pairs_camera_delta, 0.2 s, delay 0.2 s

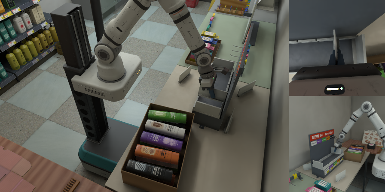R 348 -6 1110, 38 76 53, -42 65 -64, 3. Base. Camera 937, -1 -71 -71

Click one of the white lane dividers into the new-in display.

position x=+1 y=+7 z=+8 rotation rx=-0.5 ry=+0.0 rz=+0.0 grip=-3
